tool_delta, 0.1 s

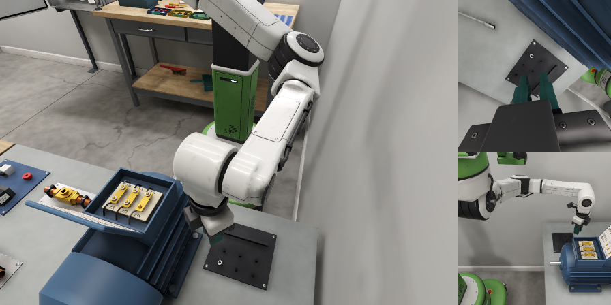R -34 483 235, 0 100 1, -50 -1 86, 18. Base. Camera 664, 0 71 70, 100 0 0

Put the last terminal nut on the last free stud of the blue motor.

R495493565501501452500 B500500500
